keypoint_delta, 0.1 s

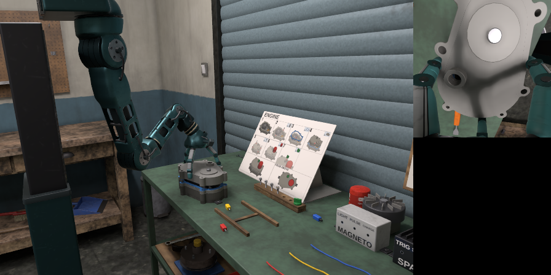R -51 433 1251, 3 100 -5, -99 2 -15, 148, tips 0 -82 153, 75 43 150, -73 42 150. Base. Camera 520, -1 24 97, 100 5 0

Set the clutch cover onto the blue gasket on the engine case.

R499501500491499498512499501t500528505i482476507m514480506 B500500500
